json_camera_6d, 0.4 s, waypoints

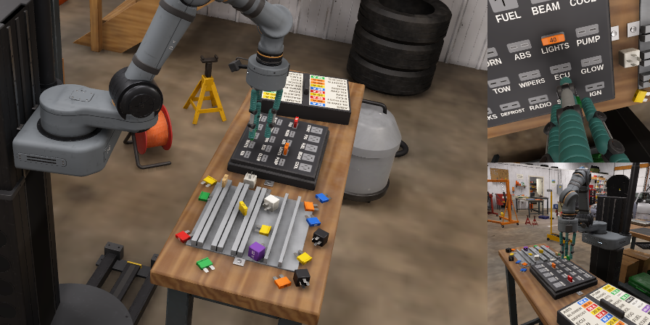R 39 -84 1652, -12 83 54, 29 55 -78, 34. Base. Camera 927, 11 -83 -55
{"arm": {"position": [0.039, -0.084, 1.652], "rotation": [0.951, -0.066, 0.301, 0.286, 0.553, -0.783], "gripper": 0.034}, "base": [0.000, 0.000, 0.000]}

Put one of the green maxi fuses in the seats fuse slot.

{"arm": {"position": [0.039, -0.084, 1.656], "rotation": [0.955, -0.063, 0.289, 0.273, 0.561, -0.781], "gripper": 0.022}, "base": [0.000, 0.000, 0.000]}
